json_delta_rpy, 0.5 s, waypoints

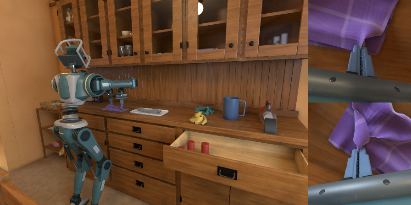R 469 -103 234, 0 0 -100, -72 69 -1, 2. L 490 72 233, 1 0 -100, 8 100 0, 2. Base. Camera -851 -1266 599, 85 50 -20, 50 -87 -3

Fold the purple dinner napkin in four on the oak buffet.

{"right": {"position": {"x": 4.0, "y": 1.0, "z": -2.5}, "rotation": {"roll": 0.3, "pitch": 0.4, "yaw": 0.5}, "grip": 0.03}, "left": {"position": {"x": 3.5, "y": 1.0, "z": -2.9}, "rotation": {"roll": 0.0, "pitch": -0.1, "yaw": 0.1}, "grip": 0.03}, "base": {"forward": 0.0, "left": -0.1, "turn_left": 0.0}}
